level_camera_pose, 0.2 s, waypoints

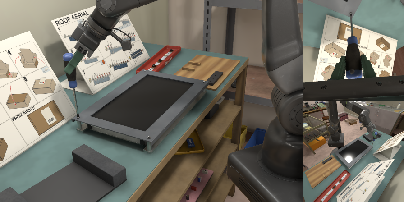R -234 340 865, -64 77 0, 1 1 -100, 32. Base. Camera 549, -2 47 88, 100 4 0
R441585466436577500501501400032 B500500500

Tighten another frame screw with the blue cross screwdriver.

R441586466436576510485500401001
